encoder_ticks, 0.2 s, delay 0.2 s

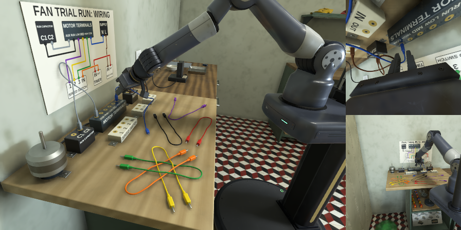R joints 3 66 58 -64 31 89, 764 -136 103, 55 -49 -68, 67 74 0, 19. Torso joints 542. Base. Camera 649 649 388, -12 -89 -44, -99 10 6
2078,2804,2709,1323,2406,3059,19,542,0,0,2048

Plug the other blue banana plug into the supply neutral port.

2052,2737,2675,1682,2610,2927,19,542,0,0,2048
